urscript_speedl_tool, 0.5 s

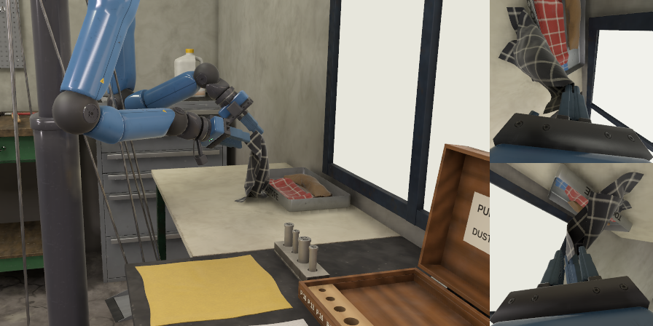R -6 283 1510, 81 31 51, -58 55 60, 30. L 43 266 1562, 69 72 -7, 72 -69 -7, 2. Base. Camera 1289, 0 23 97, 100 -1 0

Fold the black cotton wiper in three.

speedl(in_tool([0.000, 0.000, 0.042, 0.00, 0.00, 0.00]), a=5) # right
rq_move(174) # right
speedl(in_tool([0.000, 0.000, 0.000, 0.00, 0.00, 0.00]), a=5) # left
rq_move(255) # left
set_base([0.000, 0.000, 0.000])
